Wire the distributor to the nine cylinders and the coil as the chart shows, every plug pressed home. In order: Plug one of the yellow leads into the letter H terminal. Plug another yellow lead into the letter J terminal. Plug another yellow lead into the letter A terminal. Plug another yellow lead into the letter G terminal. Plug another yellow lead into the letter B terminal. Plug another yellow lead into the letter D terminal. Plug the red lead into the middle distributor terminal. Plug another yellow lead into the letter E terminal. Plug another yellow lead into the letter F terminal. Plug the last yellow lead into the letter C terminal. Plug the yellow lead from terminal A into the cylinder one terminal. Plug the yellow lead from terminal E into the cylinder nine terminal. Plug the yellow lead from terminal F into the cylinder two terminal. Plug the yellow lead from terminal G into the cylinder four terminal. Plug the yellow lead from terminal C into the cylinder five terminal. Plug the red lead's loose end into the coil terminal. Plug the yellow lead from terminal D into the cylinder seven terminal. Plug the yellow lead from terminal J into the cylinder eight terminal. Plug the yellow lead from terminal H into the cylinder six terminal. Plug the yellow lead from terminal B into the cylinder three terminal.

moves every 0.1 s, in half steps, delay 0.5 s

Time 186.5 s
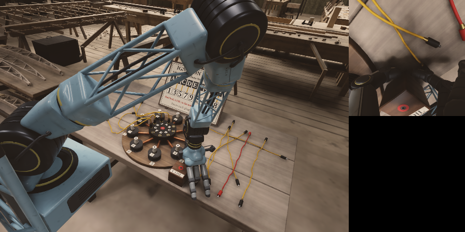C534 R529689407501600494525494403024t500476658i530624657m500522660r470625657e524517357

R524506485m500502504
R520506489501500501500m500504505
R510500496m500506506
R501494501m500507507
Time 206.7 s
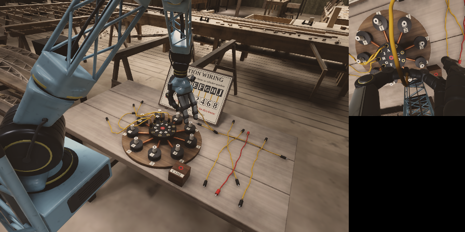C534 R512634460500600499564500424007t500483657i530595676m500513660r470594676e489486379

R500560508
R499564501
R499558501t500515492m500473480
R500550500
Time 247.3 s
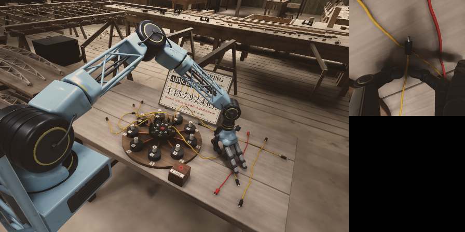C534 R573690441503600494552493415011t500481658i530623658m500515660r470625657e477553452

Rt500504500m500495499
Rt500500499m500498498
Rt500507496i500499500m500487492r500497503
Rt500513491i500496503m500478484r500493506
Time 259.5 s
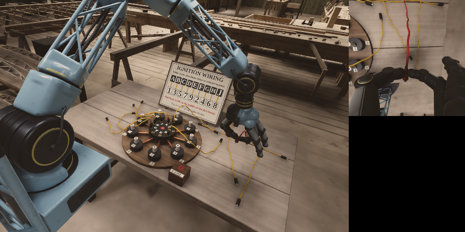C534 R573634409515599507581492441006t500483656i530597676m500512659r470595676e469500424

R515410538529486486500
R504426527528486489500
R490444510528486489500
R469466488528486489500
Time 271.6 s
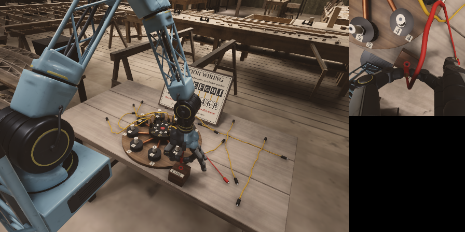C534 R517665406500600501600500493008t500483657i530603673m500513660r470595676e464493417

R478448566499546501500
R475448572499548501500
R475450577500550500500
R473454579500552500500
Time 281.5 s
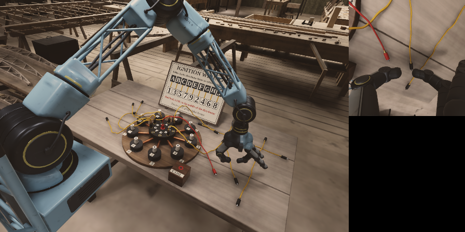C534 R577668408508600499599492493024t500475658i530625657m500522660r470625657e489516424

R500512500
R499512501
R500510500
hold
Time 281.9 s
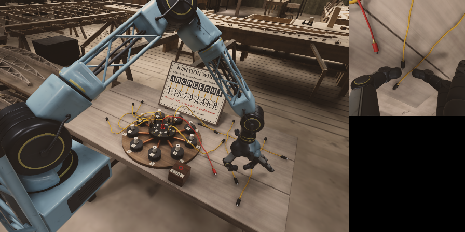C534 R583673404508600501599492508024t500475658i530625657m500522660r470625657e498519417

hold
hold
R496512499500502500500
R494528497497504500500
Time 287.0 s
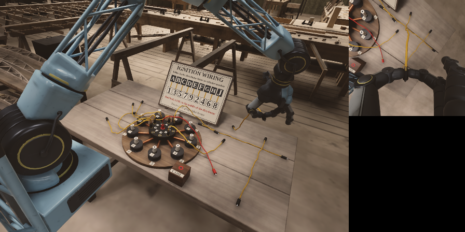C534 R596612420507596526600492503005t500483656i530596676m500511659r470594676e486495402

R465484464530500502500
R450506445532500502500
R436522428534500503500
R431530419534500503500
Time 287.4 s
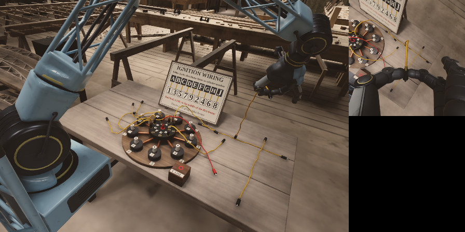C534 R597588426505588548600494502005t500483656i530596676m500511659r470594676e485489392

R427536418534500503500
R425536417534500503500t500515491i500499500m500477485e514496451
R428536419532500505500
R431540425531500503500
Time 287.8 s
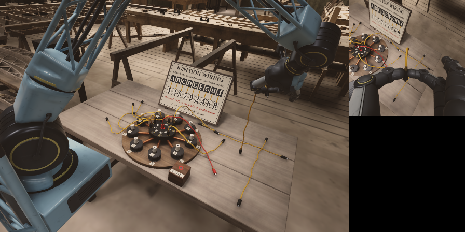C534 R589585418504575566600494500005t500483656i530596676m500511659r470594676e482482381

R436546439530500502500
R441552456528498503500
R447568482527498505500
R449586499525500503500
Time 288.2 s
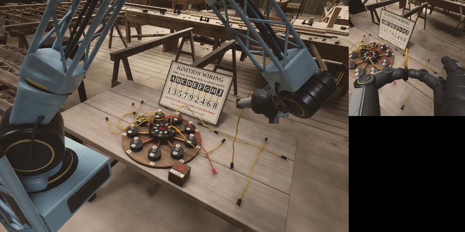C534 R573591402504557582600496498005t500483656i530595676m500511659r470594676e482479368

R449596510527500502500
R449598516527500502500e598590495
R450600517524500502500
R452600519521500502500
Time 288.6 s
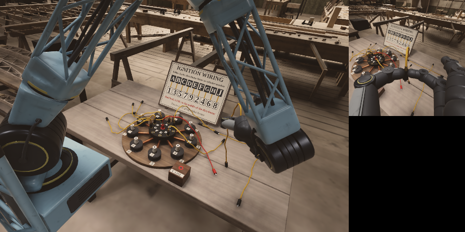C534 R560600391504538592600497497005t500483656i530595676m500511659r470594676e490482360

R450598517518500502500
R450596517517500500500
R447590520514500500500e564604477
R444580520510500502500e550590463
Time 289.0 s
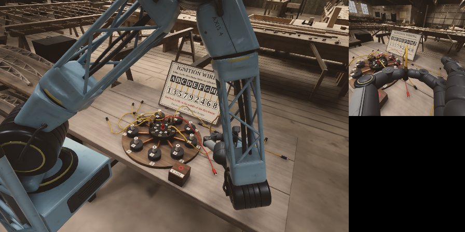C534 R549620393504520598600499496005t500483656i530595676m500511659r470594676e508497358

R437562521507500502500
R432542524506500500500
R436530526
R449528519
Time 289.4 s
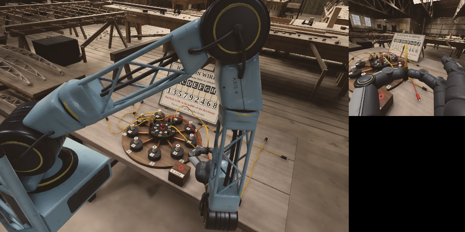C534 R539640398505506600600499495005t500483656i530595676m500511659r470594676e526520355

R467530512
R480534508
R489534505
R491534503
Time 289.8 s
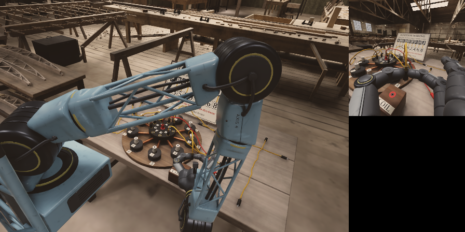C534 R525652403505500600600500495005t500483656i530595676m500511659r470594676e535537350

R496530501
R497522500
R499514499
hold
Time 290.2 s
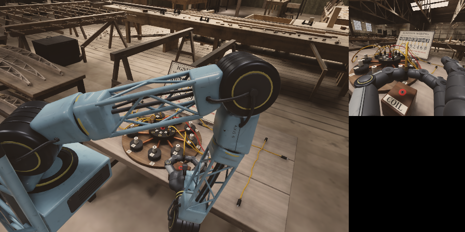C534 R519659405505500600600500495005t500483656i530595676m500511659r470594676e538545351

hold
hold
R500502500e500506506
R500506500e501508507
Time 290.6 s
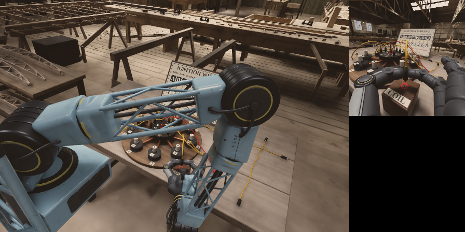C534 R518664405505500600600500495005t500483656i530595676m500511659r470594676e540552351

R500506500
R500504500
hold
hold
hold
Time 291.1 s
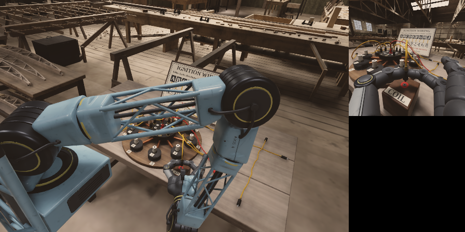C534 R518665405505500600600500495005t500483656i530595676m500511659r470594676e540553351

R499502504
R498506507
R497508506t500515490m500477486
R497508503
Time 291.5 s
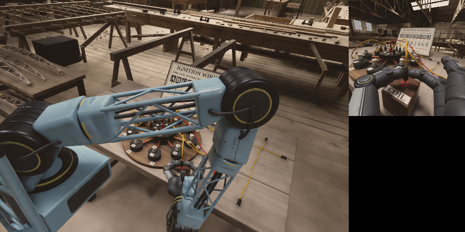C534 R518666405505500600600500495005t500483656i530595676m500511659r470594676e540554352

R499508501
R501508501
R500510500
R500512500
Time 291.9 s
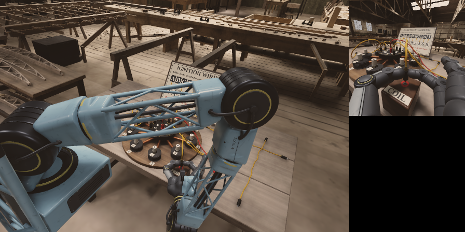C534 R518667406505500600600500495005t500483656i530595676m500511659r470594676e541554352

R500512500
R500514500
R500514500
R500514500
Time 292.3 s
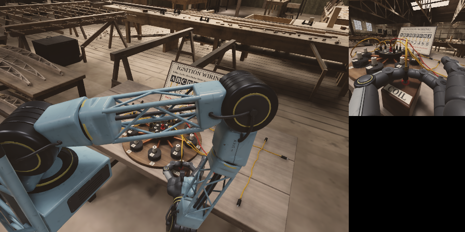C534 R517669407505500600600500495005t500483656i530595676m500511659r470594676e541556352

hold
hold
hold
hold
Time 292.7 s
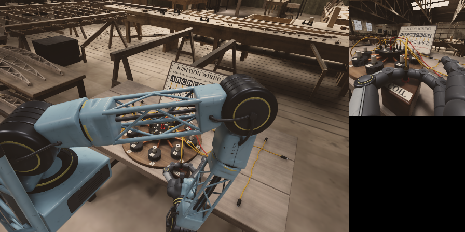C534 R517671406505500600600500495005t500483656i530595676m500511659r470594676e542558352

R500504500t500508495m500488494
R500502500t500499500m500499500
R500500500m500500501
Rt500499500m500500499
R499500501494500500500m500500499
R499500501487500501500t500499500i500502499m500501499r500502499
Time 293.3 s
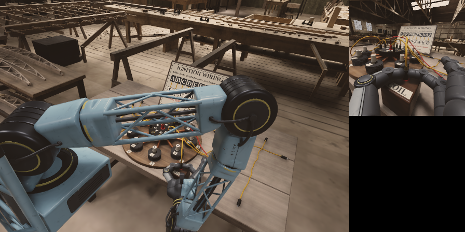C534 R517671406505500600600500495005t500483656i530595676m500511659r470594676e542559352

R499500501482500501500t500495500i500504498m500505500r500504498
R500500503477500500500t500490501i500515492m500512500r500516491
R500500503472500499500t500490501i500517491m500513500r500520489e477434545
R500498503466500502500t500495501i500516490m500508500r500517490
R499498501460500502500t500499501i500516489m500502500r500515490
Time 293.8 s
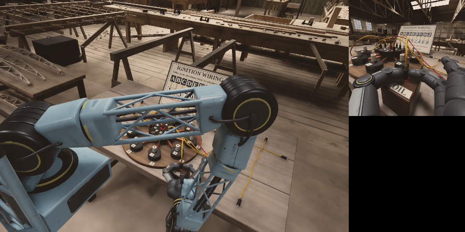C534 R518671406505502600600500495009t500481656i530595676m500513660r470594676e541558352

R499498501458500502500t500501501i500512490r500510492
R500498503452500502500i500509493r500508494
R500500503449500502500i500503497
R499498504449500502500i500505496r500502498
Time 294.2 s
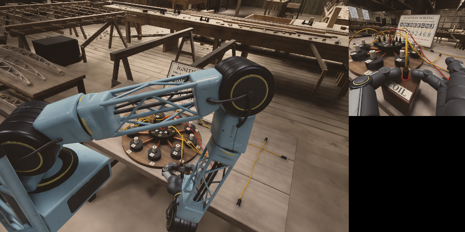C534 R517672407505518598600500495025t500474657i530607670m500522660r470607669e538547359

R500498503448500500500
R500498503446500502500
R499498504446500502500i500501499
R500498503449500502500r500503497
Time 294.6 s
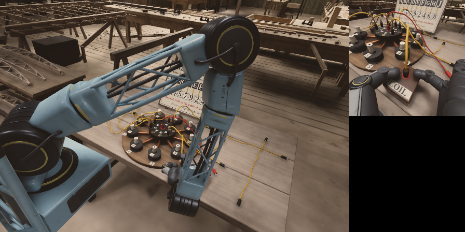C534 R517672406504547588600500495029t500473658i530621661m500525660r470622659e527527372

R500500503449498502500r500503497
R500500503452498502500r500503497
R499498504456500501500r500503497
R501498504462500501500r500506494e444484543
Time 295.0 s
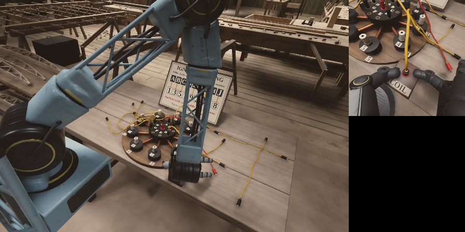C534 R517673406503575566600501495028t500473658i530625657m500524659r470620661e509508388

R501500504467498501500
R501502504472498499500
R500502503475500500500
R499502501477500500500
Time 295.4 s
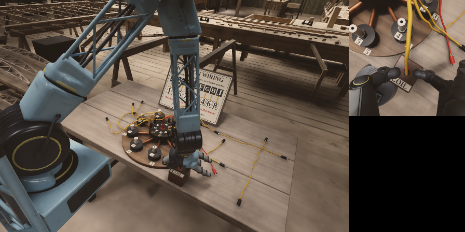C534 R517673406501593536600501495028t500473658i530625657m500524659r470618663e491497399

R501502501482498501500
R500502500489498500500
hold
hold
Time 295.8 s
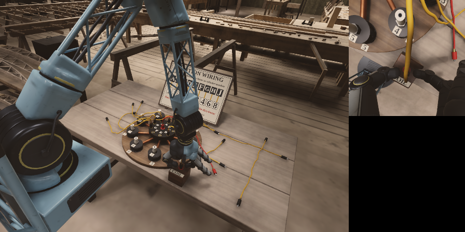C534 R517673406500599513600501495028t500473658i530625657m500524659r470619662e480495408

hold
hold
hold
R501498499t500503500m500498501
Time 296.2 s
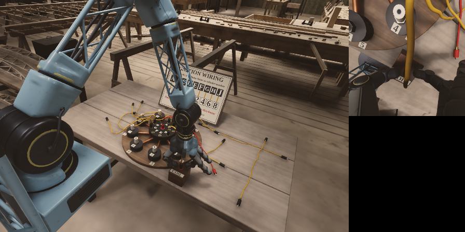C534 R517673406500600500600500495028t500473658i530625657m500524659r470619662e472498419

Rt500505500m500496501
Rm500495500
Rt500504500m500495500
Rt500503500m500495500
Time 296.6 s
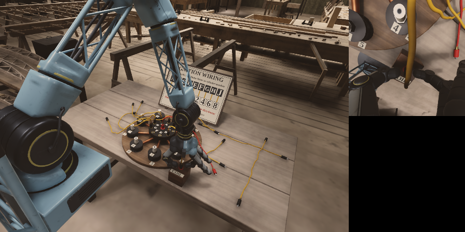C534 R517673405500600500600500495028t500473658i530625657m500524659r470619662e471498420

Rt500503500m500495500
Rt500503500m500495500
Rt500504500m500495500
Rt500504500m500498500
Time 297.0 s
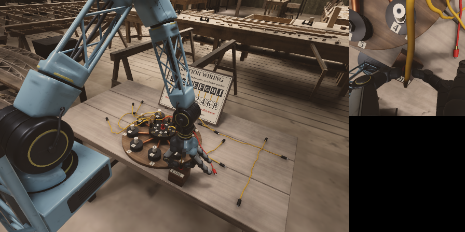C534 R517673405500600500600500495021t500477658i530625657m500521660r470619662e471498420

Rt500502498i500499501m500495497r500505495
Rt500508494i500495504m500485490r500502498
Rt500514490i500493506m500476483r500499501
Rt500515490i500493506m500474482r500495504
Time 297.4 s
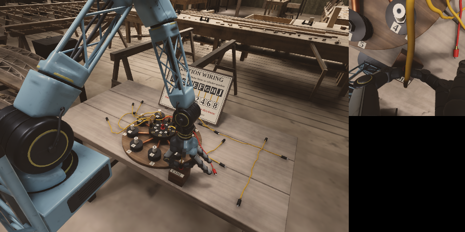C534 R517673405500600500600500496013t500479658i530625657m500516660r470619662e471498420

Rt500516491i500492506m500474484r500494504
Ri500492506r500494504
R499496499i500492506r500495504
R499494499i500492505m500474483r500492505
R499492499i500492505
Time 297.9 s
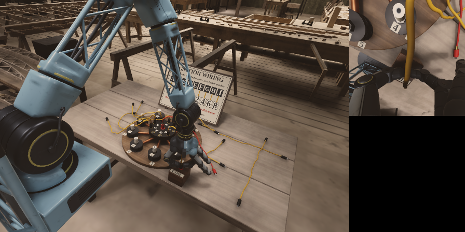C534 R517674405500600500600500496008t500482657i530620661m500513659r470616664e471498420

R499488499i500493504r500496502
R499484499i500493504m500473482r500497502
R499478499i500494503r500496502
R499474499
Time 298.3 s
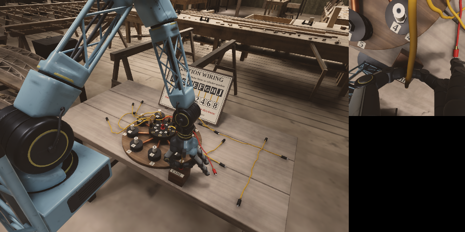C534 R517673405500600500600500496008t500483657i530611668m500513660r470610669e471498420

R497470500i500496502r500498501
R499466501i500496502r500498501
R499456504499504501500
R496450510500506500500
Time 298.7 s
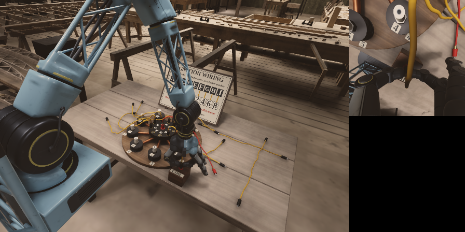C534 R517672405500600500600500496008t500483657i530602673m500513660r470604673e470497419

R488446520500512500500
R485444528499520501500
R479444542499528501500e434474494
R474446553500534500500e442466478
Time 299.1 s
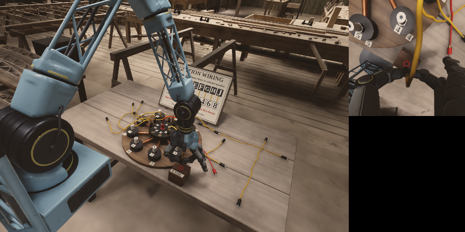C534 R517664405500600500600500495007t500483657i530597675m500513660r470600674e465493418

R471452559500536500500e439474486
R469458563500536500500e432490504
R466462571499540501500e425500517
R460466577500544503500e423508524
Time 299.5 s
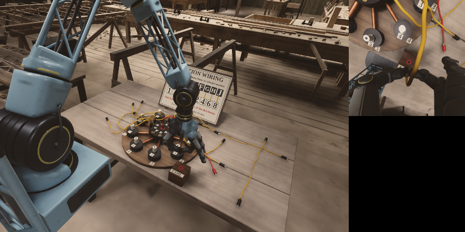C534 R515652410500600500599500484007t500483657i530596676m500513660r470599675e452488417

R459474581501546501500
R457486583500548500500
R460498580500548500500
R463510574500544500500
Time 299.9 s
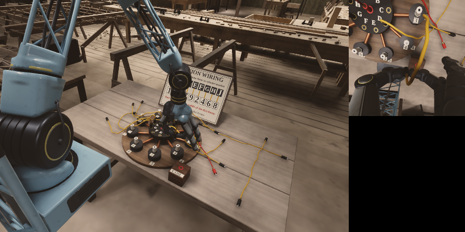C534 R509643421501600500592500461007t500483657i530596676m500513660r470599675e438482415

R469524563501540501500
R475536549501534501500
R482546536501528501500
R487552524501520499500e494538539
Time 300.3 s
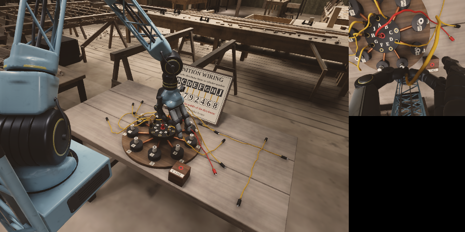C534 R500638440500600499570500429007t500483657i530596676m500513660r470599675e422485421

R493554515501512499500e502536537
R497552508503506500500e512530530
R500548503e518526524
R500540500500502500500e517520517
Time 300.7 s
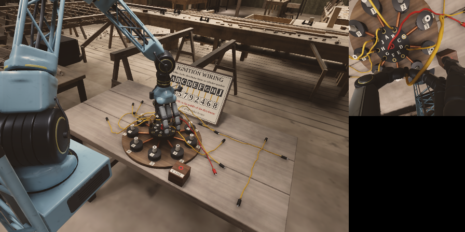C534 R493643453500600499547500412007t500483657i530596676m500513660r470599675e413493430

R499532501e514516514
R500524500e510512510
R500516500e507508507
R501510499e506504503
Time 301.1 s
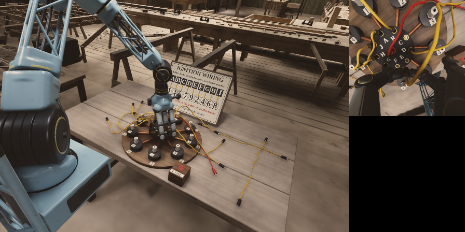C534 R492655456500600500540500408007t500483657i530596676m500513660r470599675e413501438

R500506500e503502503
R499504499e501502501
R499502499e501500501
R500502500e501500501
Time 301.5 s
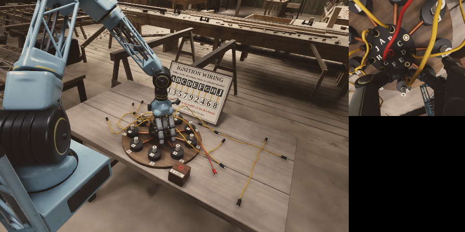C534 R492661456500600499539499408007t500483657i530596676m500513660r470599675e416505442

hold
hold
hold
R500504497499500499500i500499500m500473481r500499500
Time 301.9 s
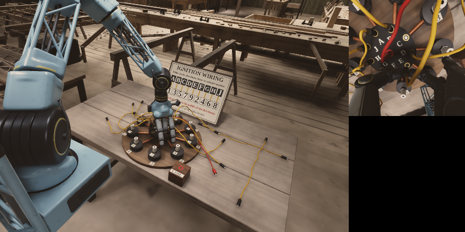C534 R492663456500600500539500408007t500483657i530596676m500513660r470599675e417506443

R499512496496500496500
R499516496
R499514499i500499500r500497501
R501512499500500497500
R501510499
